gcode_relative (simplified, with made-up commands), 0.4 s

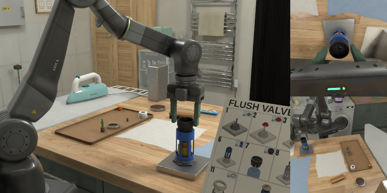R 400 -397 1026, 0 0 -100, -14 -99 0, 66. Base. Camera -639 -662 1395, 90 35 -26, 36 -93 -1

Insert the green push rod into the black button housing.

G91 G1 X0.6 Y1.0 Z19.4 A-0.1 B0.1 C15.4 S65.9
